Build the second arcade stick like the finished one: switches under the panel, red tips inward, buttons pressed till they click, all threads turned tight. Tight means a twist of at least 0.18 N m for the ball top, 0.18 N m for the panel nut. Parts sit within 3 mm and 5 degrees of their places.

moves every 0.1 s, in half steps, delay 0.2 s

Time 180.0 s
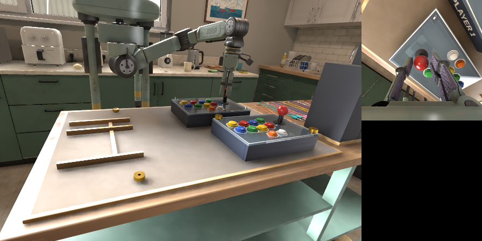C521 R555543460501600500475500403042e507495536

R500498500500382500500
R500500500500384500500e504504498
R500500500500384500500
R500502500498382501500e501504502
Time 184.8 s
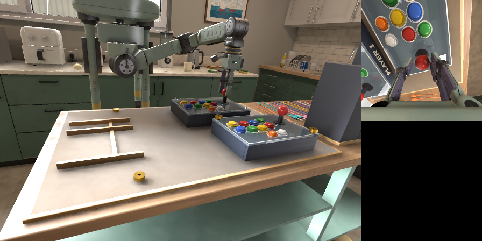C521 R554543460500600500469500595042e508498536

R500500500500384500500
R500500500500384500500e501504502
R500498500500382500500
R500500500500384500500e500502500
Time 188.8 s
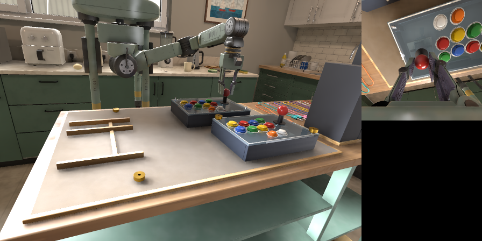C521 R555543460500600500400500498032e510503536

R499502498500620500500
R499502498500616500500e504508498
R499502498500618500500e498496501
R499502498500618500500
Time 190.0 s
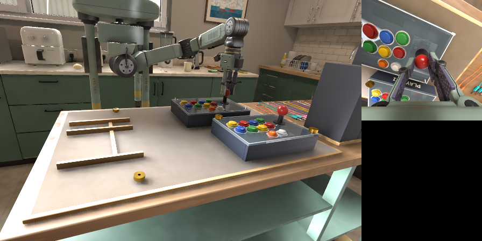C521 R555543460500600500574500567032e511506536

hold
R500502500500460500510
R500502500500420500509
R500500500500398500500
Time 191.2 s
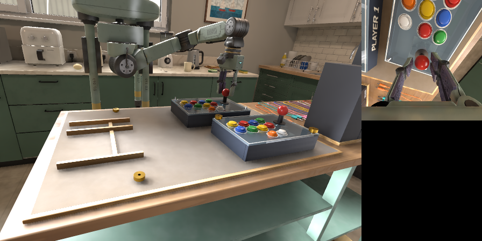C521 R554543460500600500424500565041e508496536

R500500500500382500500e500500500
R500500500500382500500e501502502
R500500500500384500500
R500500500500382500500e499502503
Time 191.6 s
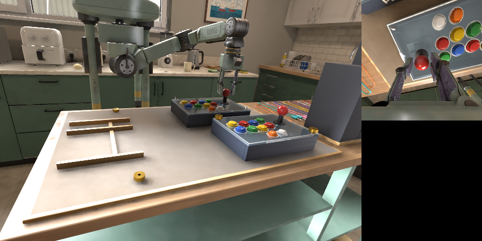C521 R555543460500600500402500480041e507496536

R500500500500382500500
R500500500500380500500e503506501
R500498500500382500500e501504502
R500502500500382500500e500502500
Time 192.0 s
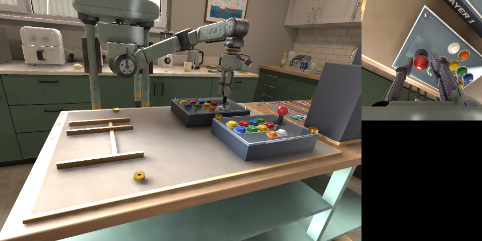C521 R555543460500600500453500412041e507495536

R501500502500380500500e500500500
R500500500500380500500e496494502
R500500500500382500500e500502500
R500500500500380500500e500502500
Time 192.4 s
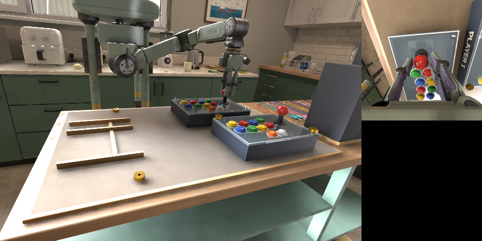C521 R555543460500600500539500408041e507496536

R500500500498382501500e503506501
R500500500500382500500e498496501
R500500500500392500500e499496498
R499500498500432500500
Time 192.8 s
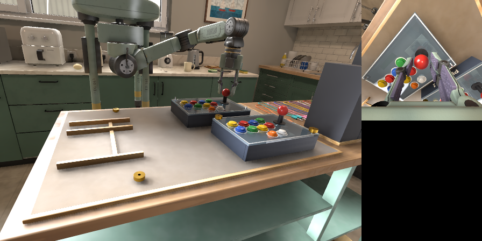C521 R555543460500600500596500473041e507496536

R500500500500476500500
hold
hold
R500500500500540500486
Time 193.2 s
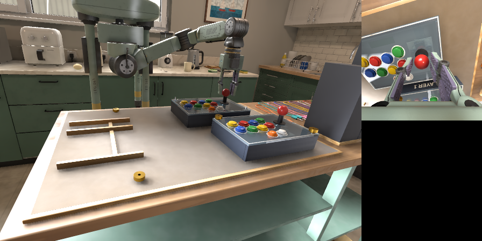C521 R555543460501600500599499515041e507495536

R500500500500580500500
R500500500500602500500
R500500500500614500500
R500502500500618500500e515536499
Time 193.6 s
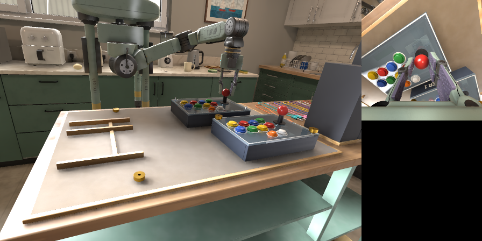C521 R554543460501600500597500477033e508497536

R500502500500618500500e511526499
R502502499500618500493e502502499
R502502499500620500504
R502502499500616500500e502504499
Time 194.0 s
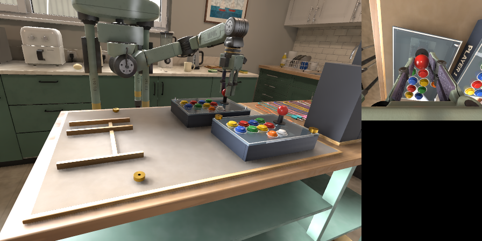C521 R554543460500600500543500410033e510503536

R502502499500618500500e497494499
R502502499500616500500
R502502499499618498500e498496501
R501502497499620498500
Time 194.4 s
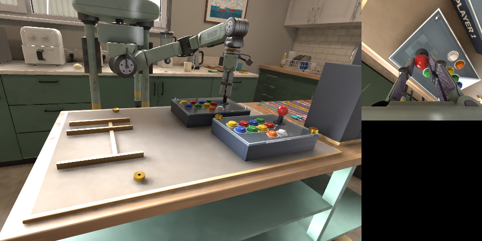C521 R554543460500600500458500409032e510503536

R501502497500618500500e504508498
R501502497500618500500e499494498
R501502497500620500500
R501502497499620498500e504506498
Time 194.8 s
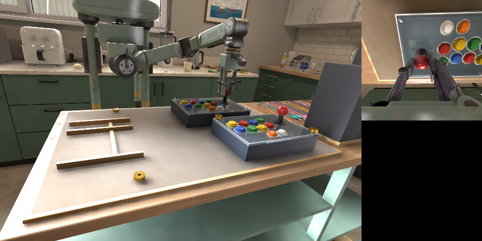C521 R554543460500600500403500476032e511504536

R501502497499620498500e496494502
R499502498499616498500
R499502498499618498500e497498504
R499502498500618500500e496492502
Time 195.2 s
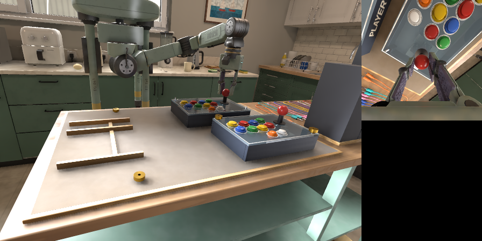C521 R555543460500600500421500561032e510503536

R499502498500616500500
R499502498500618500500e500500500
R499502498500620500500e498496501
R499502498500616500500
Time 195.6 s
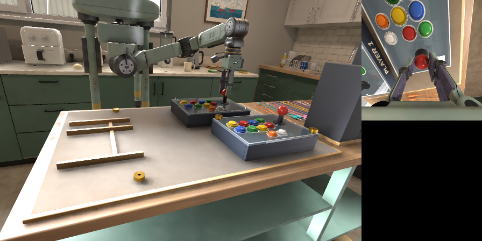C521 R555543460500600500498500600032e511504536

R499502498500612500500
R499502498500570500500
hold
hold
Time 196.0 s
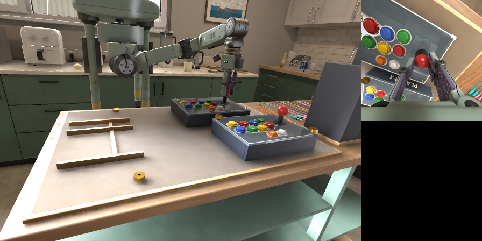C521 R555543460500600500572500570032e511506536

R500502500500500500500
hold
R500502500500494500510
R499502498500460500509
R499500498500424500500
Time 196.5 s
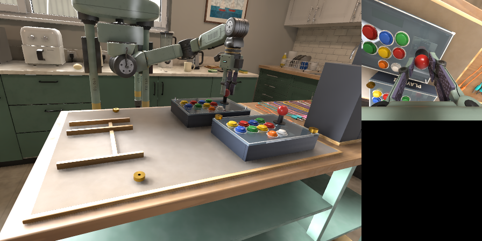C521 R555543460500600500574500568033e512506536

R500498500500398500500
R501500502500386500500e485468506
R501500502500386500500
R500498500500382500500
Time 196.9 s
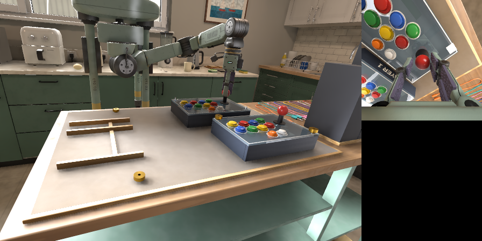C521 R554543460500600500523500597042e511504536

R500500500498382501500
R500500500500384500500e492486502
R500500500500382500500e496494502
R500500500500384500500e496494502
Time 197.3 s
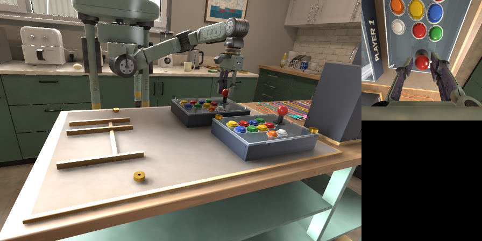C521 R555543460500600500430500572042e507496536

R500500500500382500500e499502503
R500500500500384500500
R500500500500382500500e501504502
R500498500500382500500
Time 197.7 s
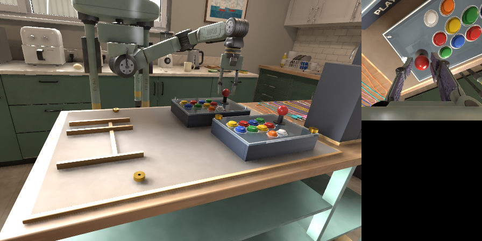C521 R554543460500600500400500503042e507496536

R500500500500384500500e502504499
R500500500500382500500e501504502
R500502500500380500500e499502503
R500500500500380500500e500500500
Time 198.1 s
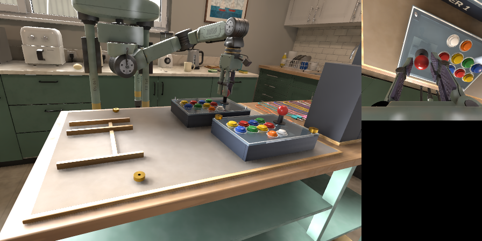C521 R554543460500600500435500424042e507495536

R500500500500384500500e501504502
R500500500500384500500e501504502
R500500500500380500500e496496502
R500500500500382500500e502504499
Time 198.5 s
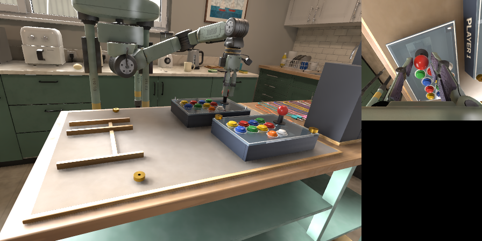C521 R555543460500600500518500402042e507496536

R500498500500382500500
R500500500498382501500e501504502
R500500500500382500500e501502502
R500502500500390500500e500498500
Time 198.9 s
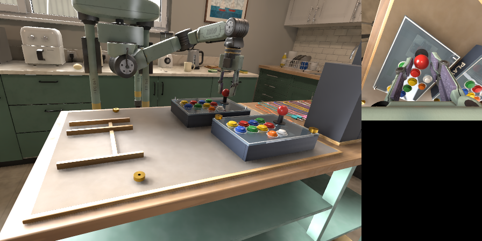C521 R555543460501600500588500453042e507495536

R500498500500434500500
R500500500500476500500
R500500500
hold
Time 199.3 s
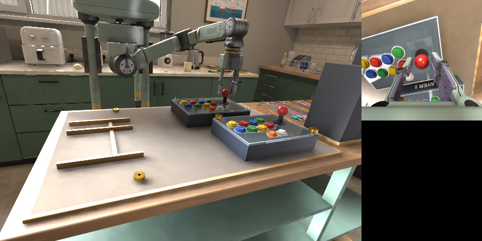C521 R555543460501600500599499514042e507495536

R500500500498506501481
R500500500500530500500
R500500500500560500500e511524499
R500500500500588500500
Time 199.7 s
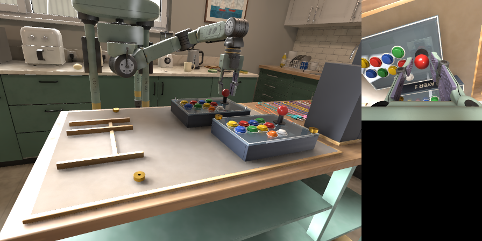C521 R555543460500600500599500510038e507495536

R500500500500610500500
R500500500500616500500
R500500500500618500500
R502500499500618500500e502504499
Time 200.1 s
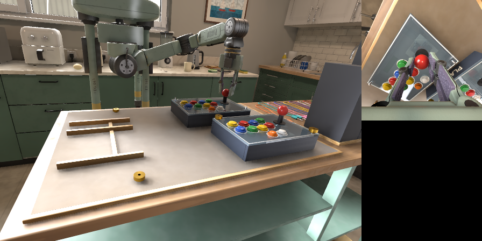C521 R554543460500600500583500444032e509501536

R502500499500620500500
R502500499500620500500e503510501
R502500499500618500500e497490499
R502500499500616500500
